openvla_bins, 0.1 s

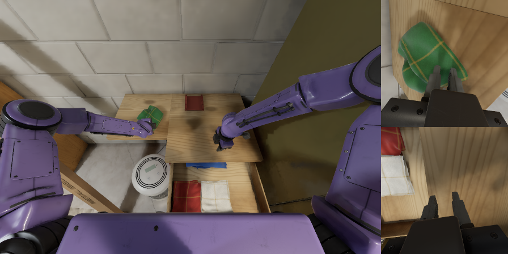R 144 97 650, -6 51 86, -14 -86 50, 30. L -253 -13 817, -9 -11 99, 10 99 12, 17. Base. Head 0 54. Camera 1530, 0 -58 -81

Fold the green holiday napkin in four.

128 128 128 128 128 128 80 128 128 128 128 128 128 48 128 128 128 128 128
